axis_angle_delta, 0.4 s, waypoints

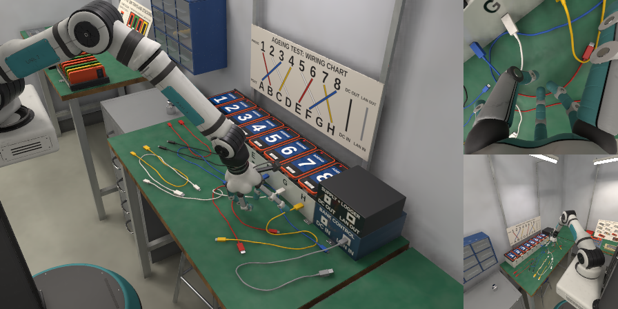R 608 -392 52, 31 3 -95, -94 -13 -31, 21, tips 0 -18 147, 113 -37 129, 11 15 146, -11 15 146, -113 -37 129. Base. Camera 83 -1174 861, 42 71 -57, 86 -51 -1

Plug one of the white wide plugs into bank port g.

position: -1.6 0.2 -3.2; rotation: -0.04 0.99 0.15 6.4; gripper: 2.0; thumb: 0.0 0.0 0.0; index: -0.1 0.0 0.0; middle: 0.0 -0.1 0.0; ring: 0.0 -0.1 0.0; little: 0.0 0.0 0.0
base: 0.0 0.0 0.0
